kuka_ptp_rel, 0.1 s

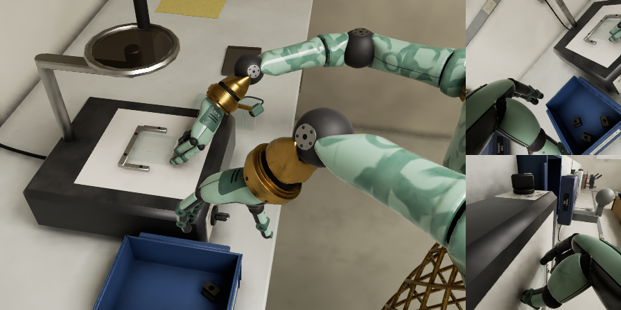R joints 85 31 91 61 -69 -34 -88, 593 -99 121, 71 0 -70, 1 100 2, 28, tips 13 11 105, 13 68 105, 5 36 62. L joints 154 34 41 102 109 55 -128, 443 161 261, 0 0 -100, -100 0 0, 81, tips 13 10 103, 18 -89 104, 3 -89 105. Torso joints 706. Camera 366 499 723, 14 -70 -70, -98 -19 -1

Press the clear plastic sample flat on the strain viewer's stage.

R: PTP_REL {A1 0.77, A2 1.56, A3 -1.31, A4 3.25, A5 -1.14, A6 1.09, A7 2.55}
R: GRIP(28.4)
L: PTP_REL {A1 0.09, A2 0.03, A3 -0.01, A4 0.11, A5 -0.01, A6 0.02, A7 0.06}
